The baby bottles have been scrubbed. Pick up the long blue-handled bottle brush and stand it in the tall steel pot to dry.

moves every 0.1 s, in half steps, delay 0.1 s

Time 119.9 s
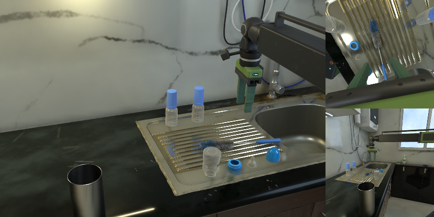C527 R568630505500600500484500599058e574564480

R501568501e501554499
R501566501e501554499
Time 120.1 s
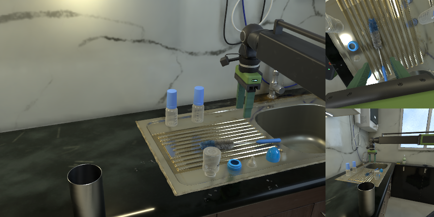C527 R568635505500600500484500599058e574569480

R500566500e501554499
R500566500e501554499
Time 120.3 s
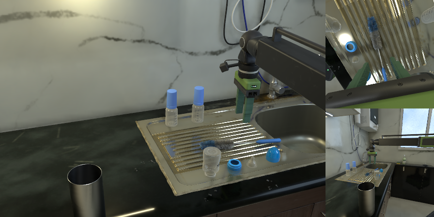C527 R568640505500600500484500599058e574574480

R500566500e501554499
R500562500e501554499
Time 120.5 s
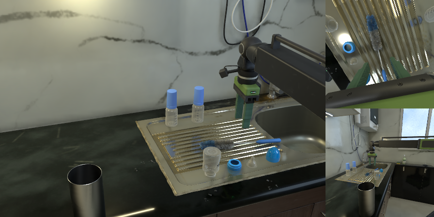C527 R568645505500600500484500599058e574579480

R500554500e501554499
R500542500e501542499
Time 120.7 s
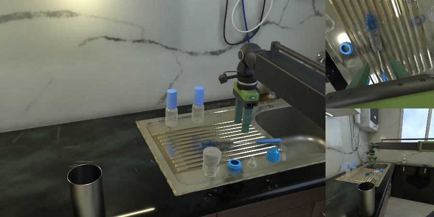C527 R568650505500600500484500599058e574584480

R500528500e501528499
hold
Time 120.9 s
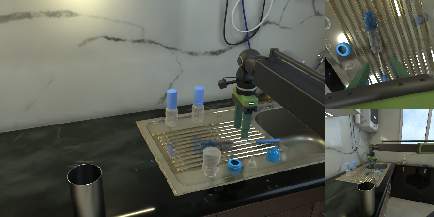C527 R568654505500600500484500599058e574587480

hold
hold
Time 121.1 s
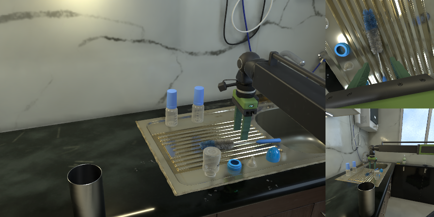C527 R568655505500600500484500599058e574588480

R500500500
R500510500e501510499
R500526500e501526499
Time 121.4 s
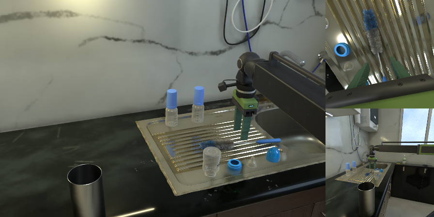C527 R568655505500600500484500599058e574588480

R500544500e501542499
R500554500e501552499
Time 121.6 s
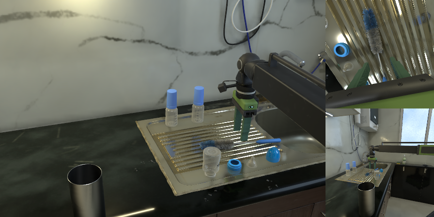C527 R568657505500600500484500599058e574591480

R500552500e501552499
R500540500e501540499
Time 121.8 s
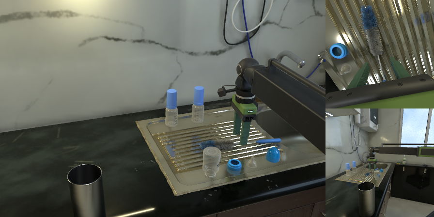C527 R568662505500600500484500599058e574596480

hold
hold
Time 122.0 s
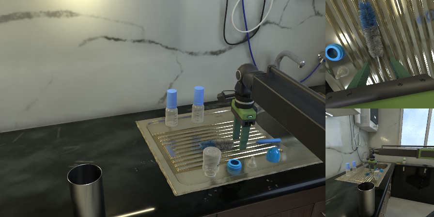C527 R568666505500600500484500599058e574599480

hold
R500498500500500500460
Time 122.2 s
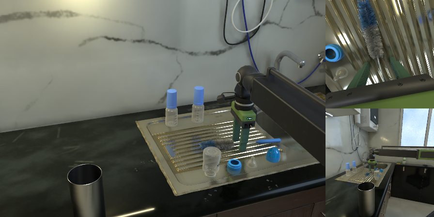C527 R568666505500600500484500599058e574599480

R500500500500500500460
R500500500500500500460
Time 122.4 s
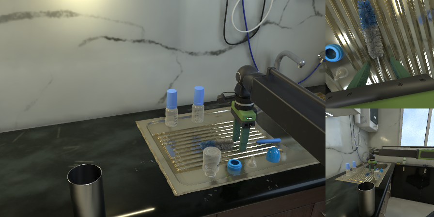C527 R568666505500600500484500599044e574599480

R500500500500500500460
R500500500500500500470
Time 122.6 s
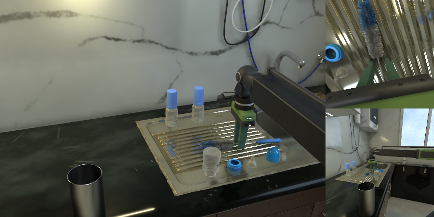C527 R568666505500600500484500599015e574599480

hold
hold
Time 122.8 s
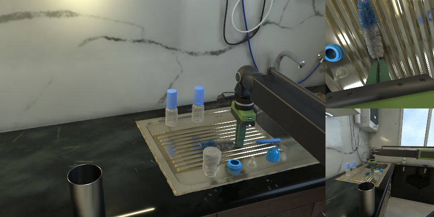C527 R568666505500600500484500599003e574599480

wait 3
R500498500
R500488500e501490499
R500474500e501474499
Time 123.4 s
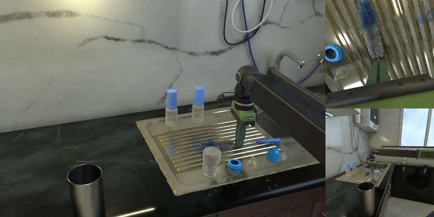C527 R568666505500600500484500599003e574598480

R500456500e501460499
R500442500e501450499
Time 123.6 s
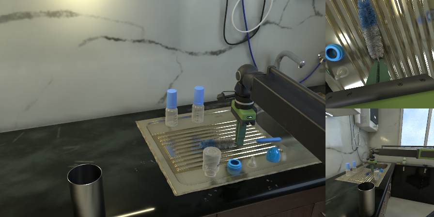C527 R568663505500600500484500599003e574595480

R501432501e501446499
R501432501e501446499
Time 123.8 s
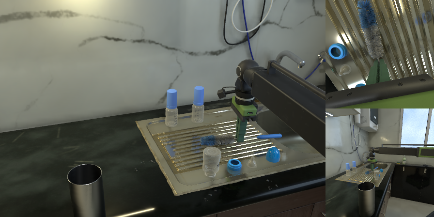C527 R568658505500600500484500599003e574590480

R500432500e501446499
R500434500e501446499
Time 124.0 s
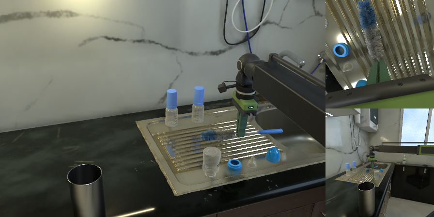C527 R568653505500600500484500599003e574585480

R500432500e501446499
R500434500e501446499
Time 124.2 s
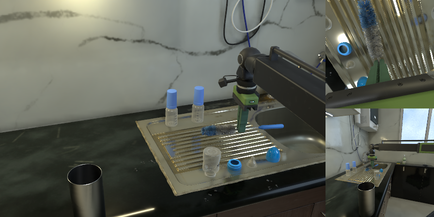C527 R568648505500600500484500599003e574580480

R500442500e501446499
R500456500e501458499
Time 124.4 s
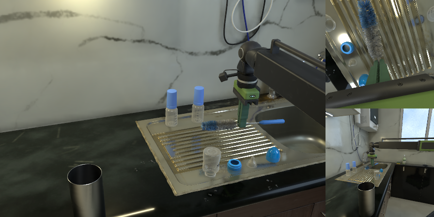C527 R568643505500600500484500599003e574575480

hold
R500494500
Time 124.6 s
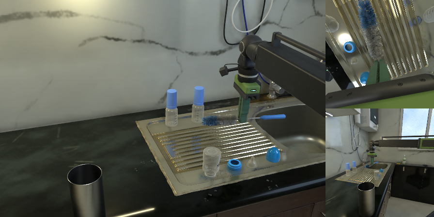C527 R568639505500600500484500599003e574572480

hold
hold
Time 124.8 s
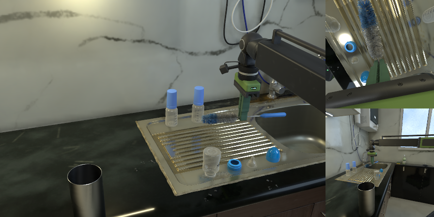C527 R568639505500600500484500599003e574572480

hold
R483500495499500504506
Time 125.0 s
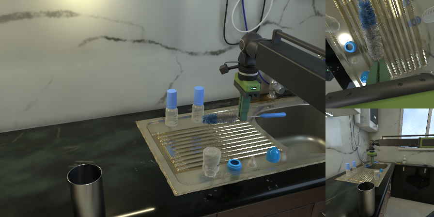C527 R568639505500600500484500599003e574572480

R463500487498498509500
R435498479495496514500
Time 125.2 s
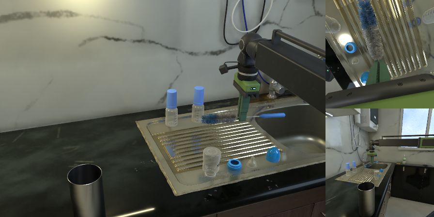C527 R565639504498600500484500599004e573572480

R415496471492494520506
R395494463490494526500
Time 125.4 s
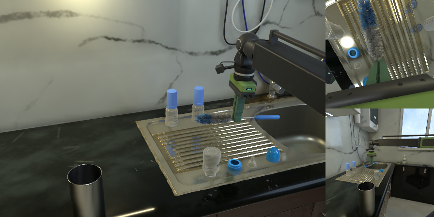C527 R558639502493600498482501598004e570572479

R382490457489492530500
R375484453487492532500
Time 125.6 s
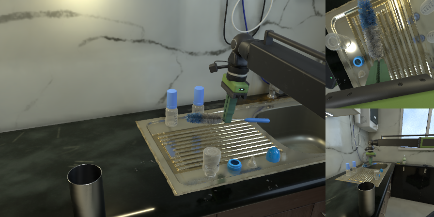C527 R548638498485599494480503598004e566572478

R373480449486490533500
R376474446485490535500
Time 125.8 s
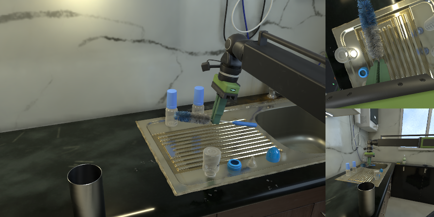C527 R537637494475596490477504597004e561572477

R379470446486490536500
R380464441486492536500
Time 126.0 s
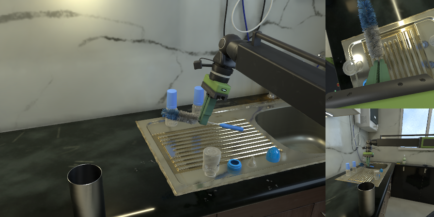C527 R526634489466593485473506596004e557572475

R381458440486492536500
R386454438486492536500
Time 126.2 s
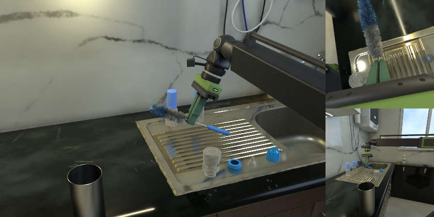C527 R515631483457588480470507595004e553572473

R387448437485490537500
R391444435485490537500
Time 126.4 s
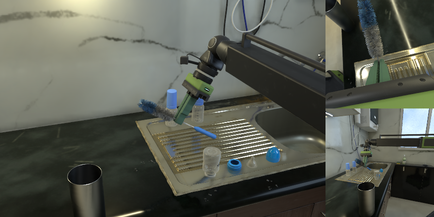C527 R505627478448582475467507594004e549572471

R394438432485490537500
R398434431485490537500
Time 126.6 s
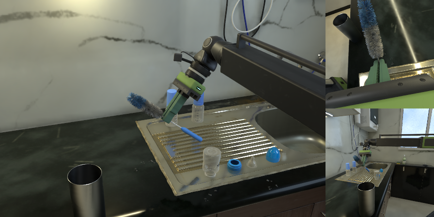C527 R495622472440574470463508592004e545572469

R402430429485490537500
R408426426485490537500
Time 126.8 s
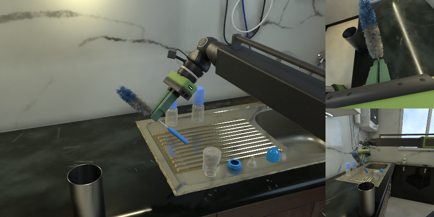C527 R486616466434566465459508591004e541572467

R410422423485490537500
R416420423485490537500
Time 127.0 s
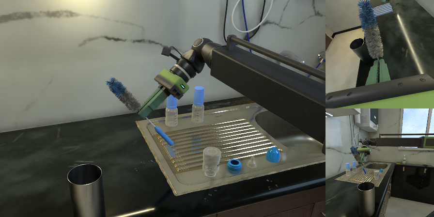C527 R478610459428556460456507589004e537572463

R420416421485490537500
R424416417485490537500
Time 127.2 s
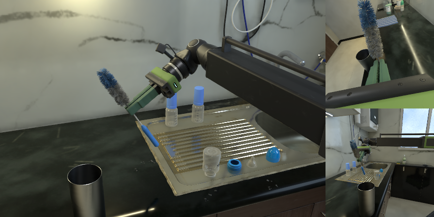C527 R471603452423546455452506588004e533572460

R428416415486490536500
R431418410487490535500
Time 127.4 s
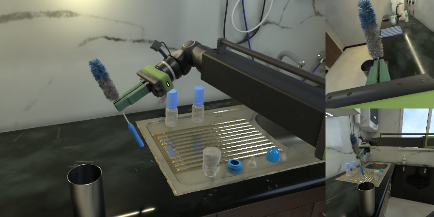C527 R464596444420536451449504586004e529572455

R437422406487492532500
R439434401488494527500
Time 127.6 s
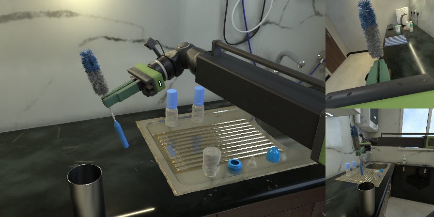C527 R458589436419526448446502584004e525572450

R443448396491494522500
R449466399
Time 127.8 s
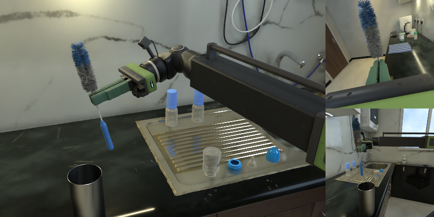C527 R453585427418519446445500583004e521572442

R455482407496498507500
R466494425
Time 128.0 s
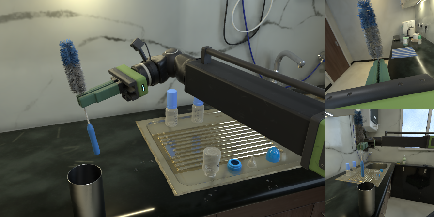C527 R449583418418516445444500583004e518572435

R476498443
R489500468500500500500
